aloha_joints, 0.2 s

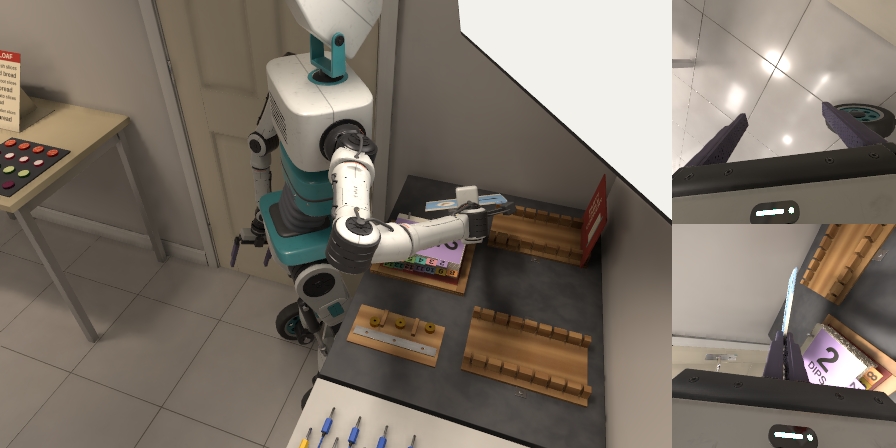R joints 76 115 -92 129 -34 44 -3, 339 -291 1025, 45 73 -51, -6 -55 -83, 4. L joints -24 20 -50 32 35 -16 -70, -181 325 393, -34 0 -94, 94 3 -34, 128. Torso joints 386. Base. Camera -290 -1130 1860, 23 71 -67, 94 -33 -2
[-0.421, 0.355, -0.874, 0.558, 0.616, -0.288, -1.227, 1.00, 1.324, 2.014, -1.599, 2.249, -0.590, 0.764, -0.050, 0.03, 0.386, 0.000, 0.000, 0.000]

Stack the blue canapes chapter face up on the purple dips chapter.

[-0.417, 0.352, -0.878, 0.548, 0.627, -0.284, -1.236, 1.00, 1.404, 2.159, -1.852, 2.294, -0.460, 0.756, -0.251, 0.00, 0.387, 0.000, 0.000, 0.000]
